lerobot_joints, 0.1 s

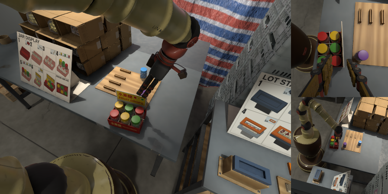R joints 14 -7 32 93 20 74 -127, 480 -20 220, -10 36 -93, 96 27 0, 36. Torso joints 49. Base. Camera 136 -225 632, 57 33 -76, 54 -84 4
{"j1.pos": 14.2, "j2.pos": -6.8, "j3.pos": 31.7, "j4.pos": 93.1, "j5.pos": 19.6, "j6.pos": 74.1, "j7.pos": -127.5, "grip.pos": 27, "t1.pos": 48.9, "forward.pos": 0.0, "left.pos": 0.0, "turn_left.pos": 0.0}

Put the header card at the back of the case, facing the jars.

{"j1.pos": 16.1, "j2.pos": -8.6, "j3.pos": 29.7, "j4.pos": 92.9, "j5.pos": 18.8, "j6.pos": 78.7, "j7.pos": -127.8, "grip.pos": 58, "t1.pos": 48.9, "forward.pos": 0.0, "left.pos": 0.0, "turn_left.pos": 0.0}
